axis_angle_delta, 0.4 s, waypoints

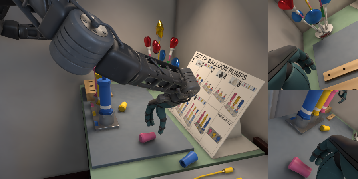R 443 -232 837, -8 -2 -100, -22 97 -1, 47, tips 15 16 124, 23 77 125, 6 78 125, -10 41 66. L 297 354 895, -1 0 -100, -98 -18 1, 61, tips 15 -9 125, 23 -84 126, 6 -85 126, -10 -40 66. Base. Camera 176 -911 1285, 25 89 -38, 96 -27 -1

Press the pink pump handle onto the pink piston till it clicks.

right position: -0.2 0.2 -0.6; rotation: -0.36 -0.91 -0.23 0.3; gripper: 4.6; thumb: 0.0 0.2 0.0; index: 0.0 0.0 0.0; middle: 0.0 -0.1 0.0; ring: 0.0 0.0 0.0
left position: 0.0 0.0 0.0; thumb: 0.0 0.0 0.0; index: 0.0 0.0 0.0; middle: 0.0 0.0 0.0; ring: 0.0 0.0 0.0
base: 0.0 0.0 0.0
